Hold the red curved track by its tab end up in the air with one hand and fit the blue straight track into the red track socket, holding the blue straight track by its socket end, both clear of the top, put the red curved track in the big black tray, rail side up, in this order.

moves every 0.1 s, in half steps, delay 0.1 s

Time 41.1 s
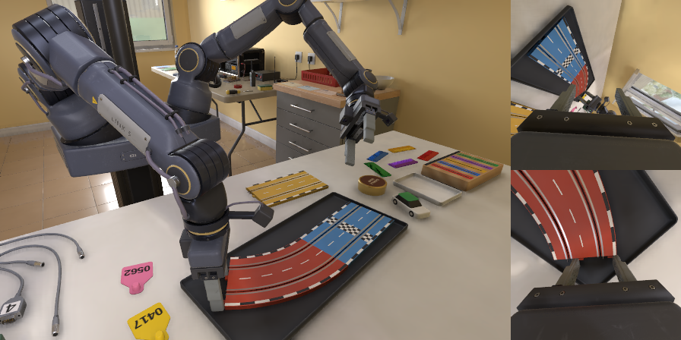C526 R484603344507600500500500400062e421505379 L555565405479544413523415452075e524487496

R496500501500500500503
hold
R496494501
R494488501
R490472502
R484456501
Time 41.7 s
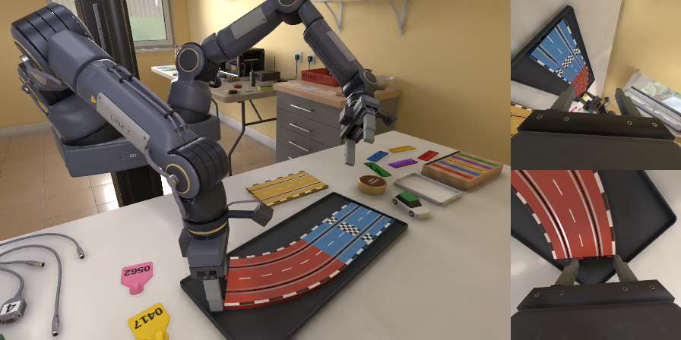C526 R483601344507600500500500400065e420503379 L555565405479544413523415452075e524487496

R474436501
R462422502
R455416501
R458422503
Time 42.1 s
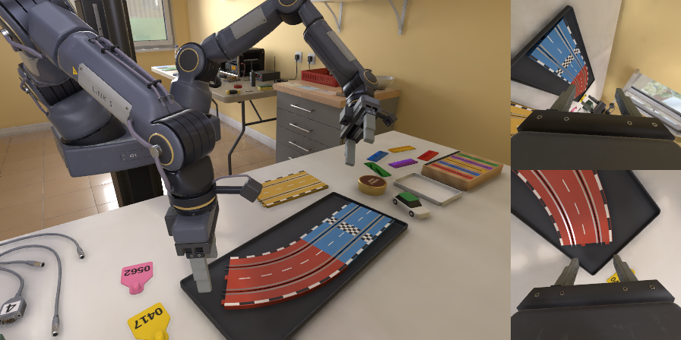C526 R478590344507600500500500400065e414494380 L555565405479544413523415452075e524487496

R465434501
R476454501
R486476501
hold
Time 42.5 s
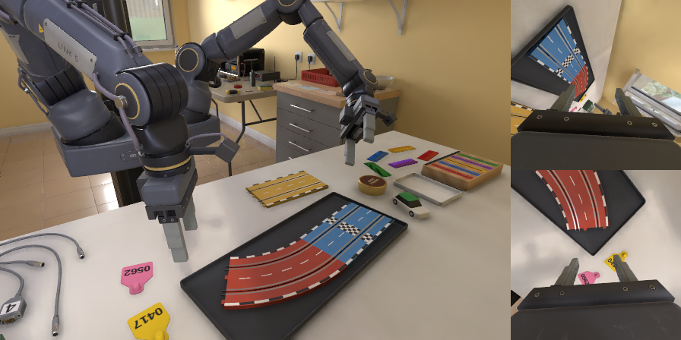C526 R471576345507600500501500400065e407483382 L555565405479544413523415452075e524487496

hold
hold
hold
hold
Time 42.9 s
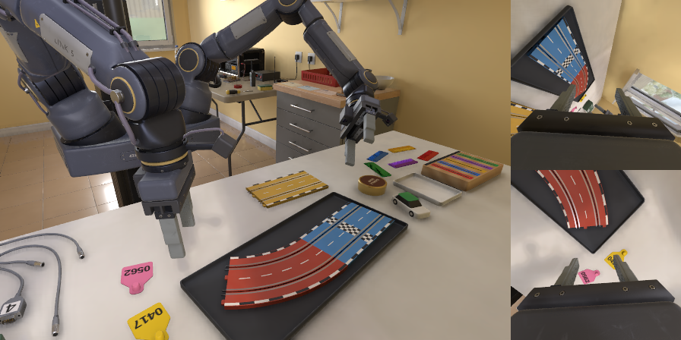C526 R471576345507600500501500400065e406483382 L555565405479544413523415452075e524487496

hold
hold
hold
hold
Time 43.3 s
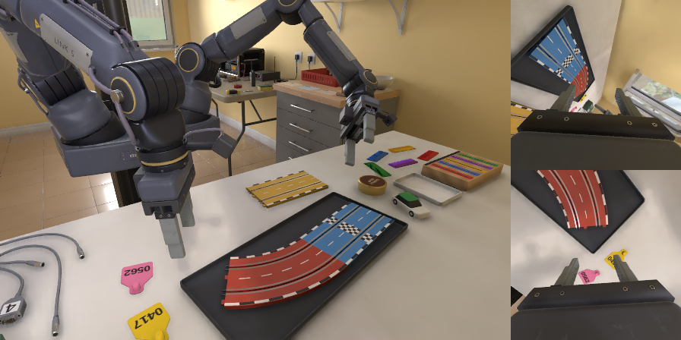C526 R471576345507600500500500400065e406483382 L555565405479544413523415452075e524487496

done
